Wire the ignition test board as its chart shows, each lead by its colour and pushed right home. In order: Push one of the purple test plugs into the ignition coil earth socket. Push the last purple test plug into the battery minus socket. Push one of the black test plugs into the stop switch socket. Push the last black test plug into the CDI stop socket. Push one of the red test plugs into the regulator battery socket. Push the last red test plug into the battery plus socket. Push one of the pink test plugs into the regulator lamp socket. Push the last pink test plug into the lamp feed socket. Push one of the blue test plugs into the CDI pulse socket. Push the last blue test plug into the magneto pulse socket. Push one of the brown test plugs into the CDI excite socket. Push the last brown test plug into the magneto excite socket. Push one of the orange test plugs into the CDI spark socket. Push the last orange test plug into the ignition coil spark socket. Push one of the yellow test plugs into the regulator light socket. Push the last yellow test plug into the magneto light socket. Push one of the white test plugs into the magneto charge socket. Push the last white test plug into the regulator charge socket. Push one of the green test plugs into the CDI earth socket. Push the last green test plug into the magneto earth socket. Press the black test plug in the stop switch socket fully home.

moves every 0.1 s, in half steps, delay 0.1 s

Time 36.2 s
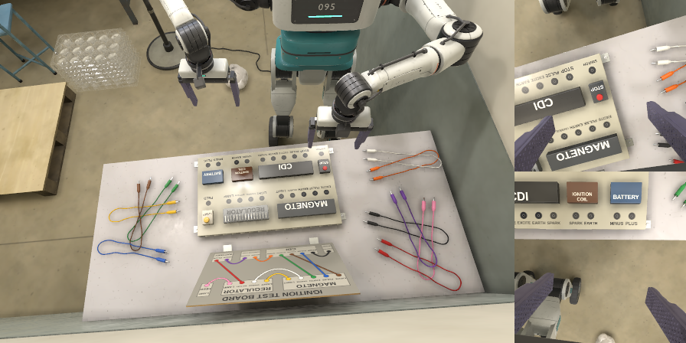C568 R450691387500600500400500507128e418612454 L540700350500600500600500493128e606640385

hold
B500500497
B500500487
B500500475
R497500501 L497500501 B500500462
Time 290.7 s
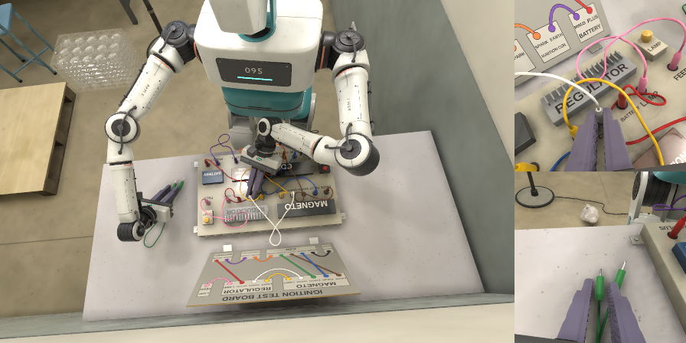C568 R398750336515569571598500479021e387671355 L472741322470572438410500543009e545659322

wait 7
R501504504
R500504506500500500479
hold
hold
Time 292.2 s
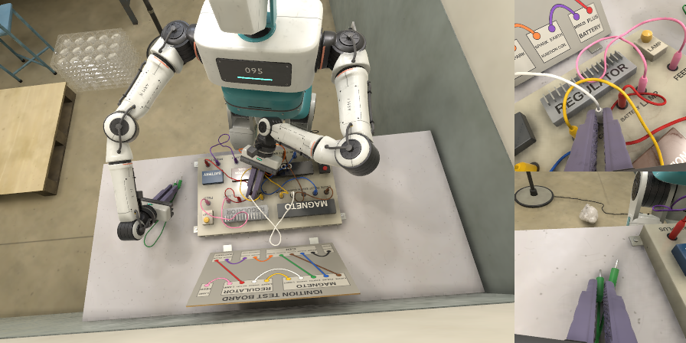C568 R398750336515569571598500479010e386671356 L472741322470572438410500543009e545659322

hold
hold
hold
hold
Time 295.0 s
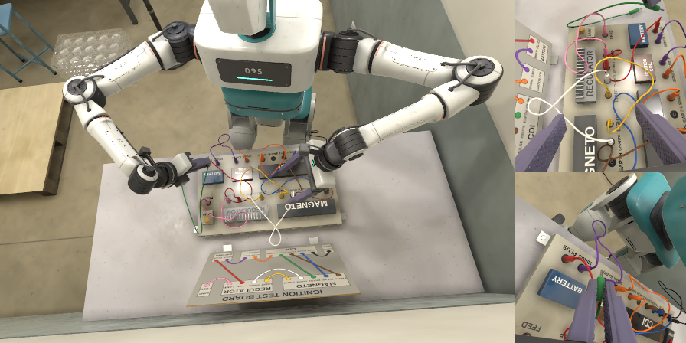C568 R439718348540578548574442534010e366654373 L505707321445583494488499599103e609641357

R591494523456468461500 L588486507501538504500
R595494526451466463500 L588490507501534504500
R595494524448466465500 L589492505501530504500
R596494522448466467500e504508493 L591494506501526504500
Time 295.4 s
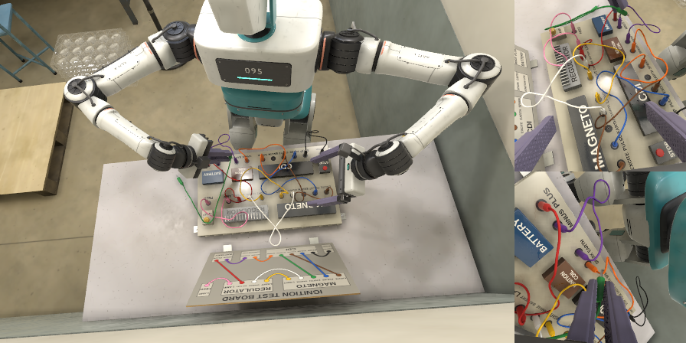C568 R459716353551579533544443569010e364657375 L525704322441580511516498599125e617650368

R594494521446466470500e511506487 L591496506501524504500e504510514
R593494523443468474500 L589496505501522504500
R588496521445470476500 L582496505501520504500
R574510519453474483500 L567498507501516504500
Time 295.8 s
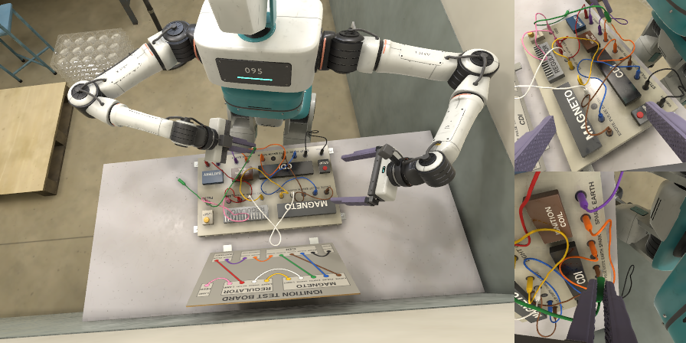C568 R480715358563577515512471595010e366659372 L544702323440577522534499594125e620653375

R555530513466482489500 L545500504501512503500
R529552507481490494500 L523500501
R510562503
R502558501e503528499
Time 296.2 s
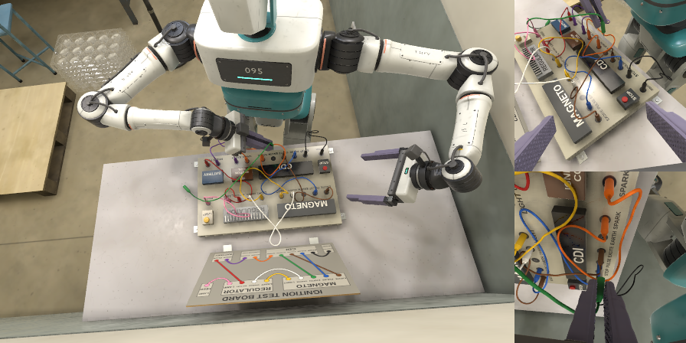C568 R492721361568573505496497600010e372664366 L555701324439575527542500591125e621654376

R500546500500500500500 L498502499
R498524499
hold
hold
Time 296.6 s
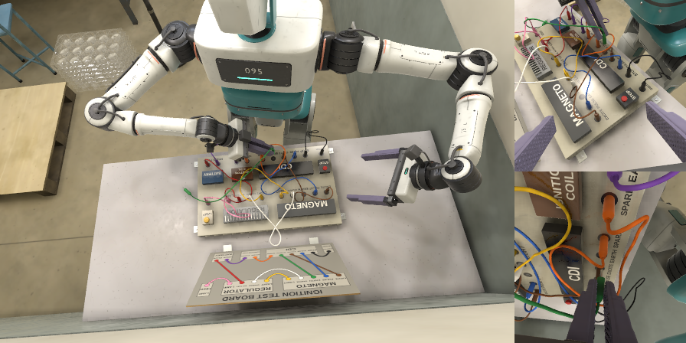C568 R492731361568573505496497600010e372669367 L555702324440575528542500591125e621654376

hold
R501512498498498499500
R499524496496496499500
R499526497
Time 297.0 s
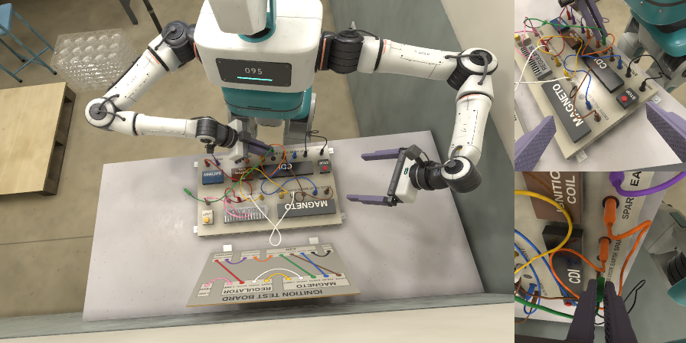C568 R492732361568573505495498600010e372669367 L555702324440575528542500591125e621654376

R500522500498500499500
R500518500
R500514500
R500512500
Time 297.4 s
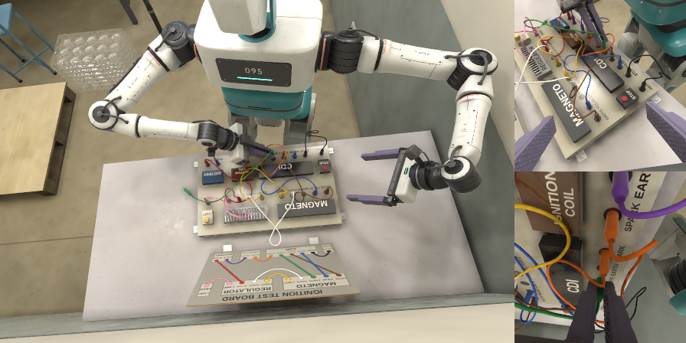C568 R492737360569572504494500600010e372672367 L555702324440575528542500591125e621654376

R500514500
R498520499499500502500
R496530499501500504500
R494538498500500506500
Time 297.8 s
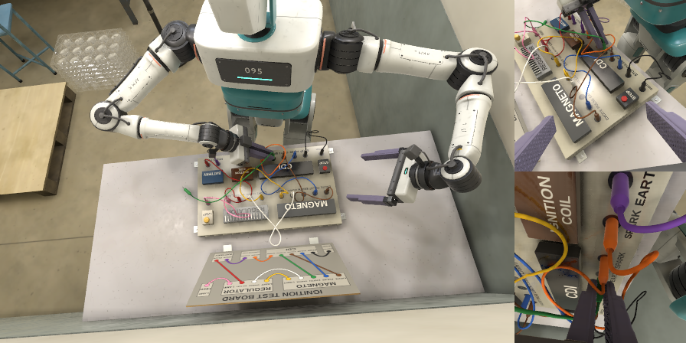C568 R492740361569572505494500600010e373674368 L555701324440575527542500591125e621654376

R492542498499500508500
R492540499
hold
R492540498502502513500
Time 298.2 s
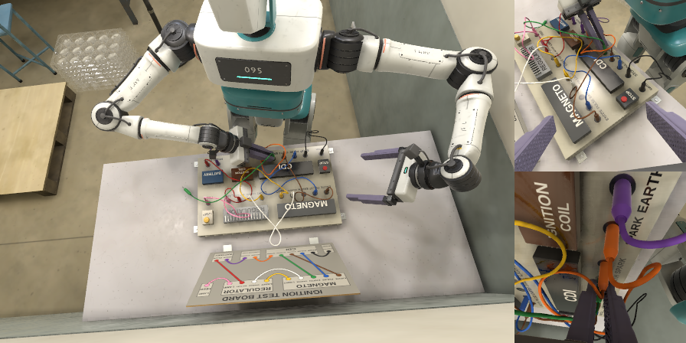C568 R492741361570571504493501600011e372676368 L555701324440575527542500591125e621654376

R494536498
R496526499503502509500e512500487
R498514499503502505500
R498512499
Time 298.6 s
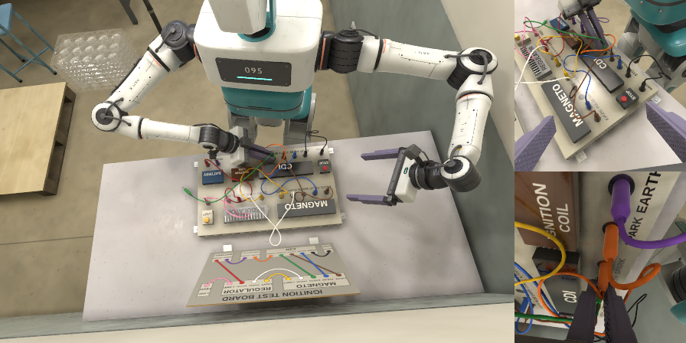C568 R492742361570572504494500600010e373675368 L555702324440575527542500591125e621654376

hold
R498512499501500504500
hold
hold
R498512499501500504511
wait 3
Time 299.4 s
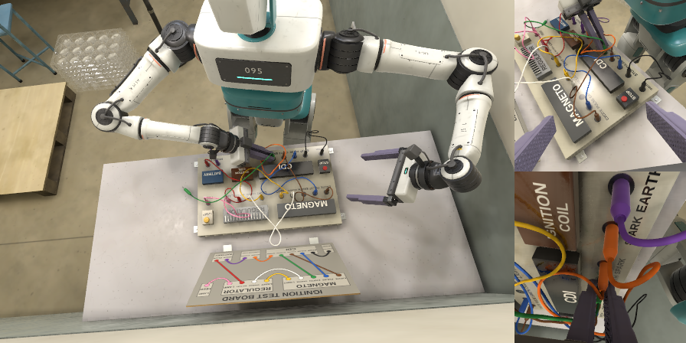C568 R492741361569572504494500600010e373675367 L555701324440575527542500591125e621654376

hold
hold
R498498499
R490484499
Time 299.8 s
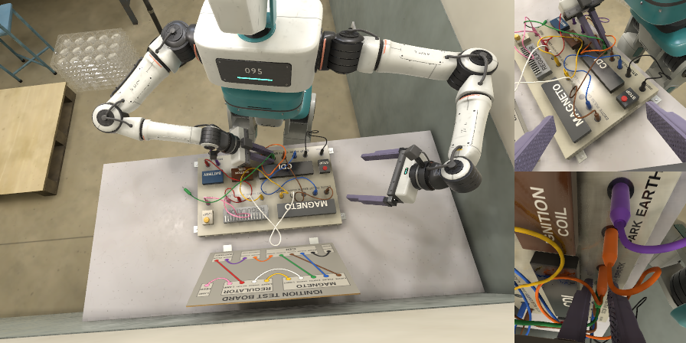C568 R492743361568573505494499600021e374675367 L555702324440575528542500591125e621654376

R480466498
R472442495505502504500
R462426488509504511500
R440436477519506525500
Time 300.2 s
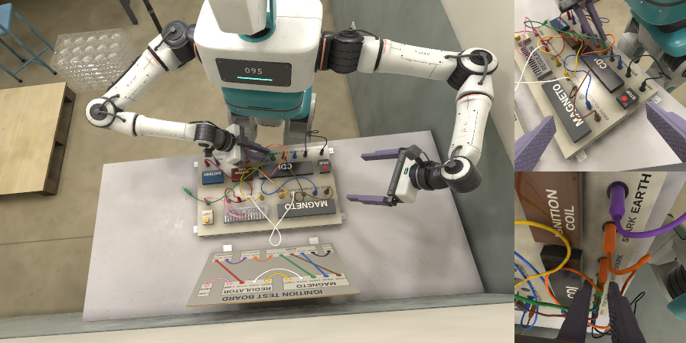C568 R488736360567574505495498600021e370670369 L555701324440575528542500591125e621654376

R419456470532510539500
R406480466537514549500
R398498466535516555500e531446470
R394506462532520558500e538450466
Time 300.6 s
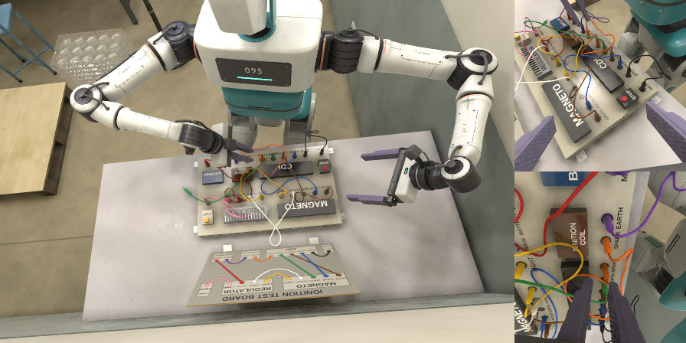C568 R472725354547587517505478598021e370656368 L555702324440575528542500591125e621654376

R393506462529520562500e543458463
R391506461524520564500e549460463
R389504459519520565500
R390502457515520566500
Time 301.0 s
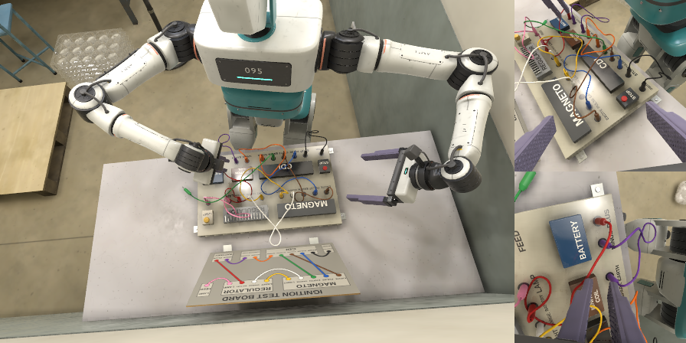C568 R449726346510594533532466588021e378647361 L555702324440575527542500591125e621654376

R392500457510520568500
R392500457506518569500
R398500459502516566500
R416514467500512554500
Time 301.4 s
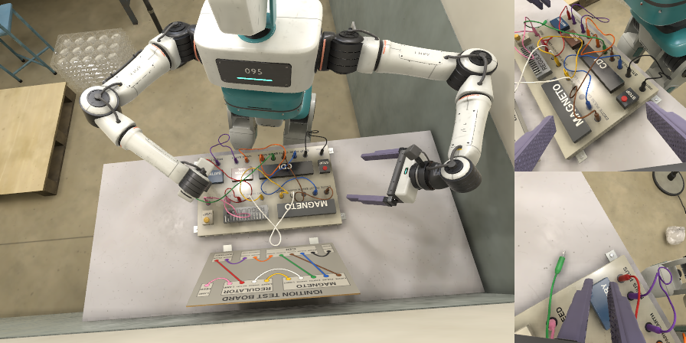C568 R425726337471586542558480579021e390643354 L555702324440575527542500591125e621655376

R439534474499506542500
R465554485498502525500
R485564493
R496560499
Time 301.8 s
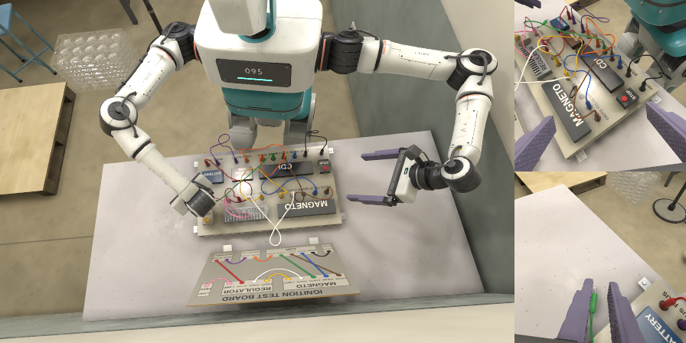C568 R412732332450573546566499575021e399648348 L555702324440575527542500591125e621655376

R498548499
R500526500
hold
hold
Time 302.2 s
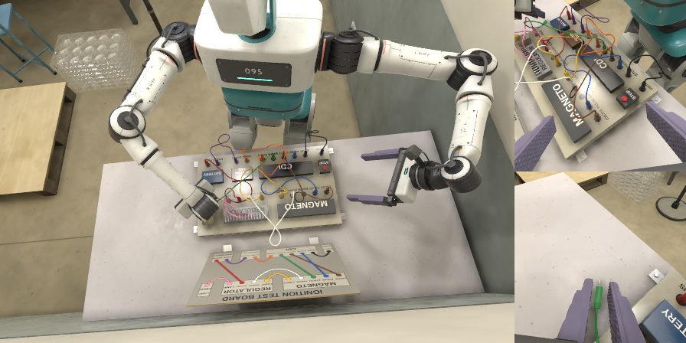C568 R411742332449573545566500575021e400654347 L555702324440575528542500591125e621655376

R500518500497502497500
R500536500494504494500e490504505
R499538502494502494500
R500530500497500497479
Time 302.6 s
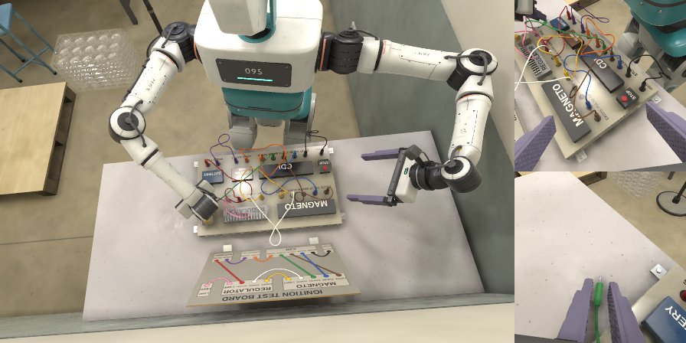C568 R411746332451575544567500574021e399655347 L555702324440575528542500591125e621655376

R500518500
hold
hold
hold
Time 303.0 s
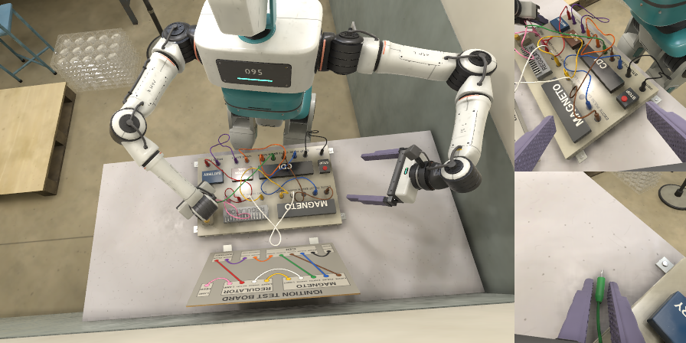C568 R411750332452577543567500574011e399657347 L555702324440575528542500591125e621655376

hold
R500498500
R500482500
R504462499498500499500
R525440500493502496500
